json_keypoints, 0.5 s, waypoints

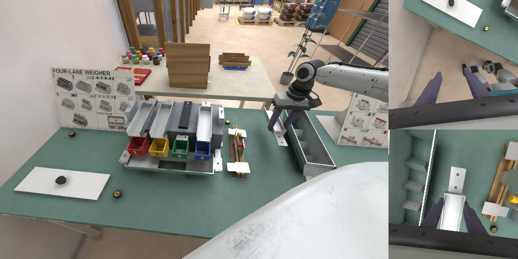R 386 -577 884, 0 0 -100, 51 86 1, 50. L 320 335 1091, 0 0 -100, 1 -100 0, 61. Base. Head -27 46. Camera 142 -37 1359, 61 -32 -72, -46 -89 0
{"right": {"points": [385.5, -577.6, 1004.2, 368.2, -607.2, 884.1, 403.5, -547.0, 884.4]}, "left": {"points": [320.2, 335.4, 1211.1, 320.3, 294.6, 1091.2, 319.7, 375.4, 1091.0]}, "base": [0.0, 0.0, 0.000], "head": [-0.475, 0.808]}

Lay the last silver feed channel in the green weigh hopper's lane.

{"right": {"points": [398.9, -552.0, 1124.8, 376.3, -575.1, 1004.7, 421.3, -527.2, 1005.0]}, "left": {"points": [320.0, 335.6, 1211.0, 320.2, 294.8, 1091.2, 319.6, 375.6, 1090.9]}}
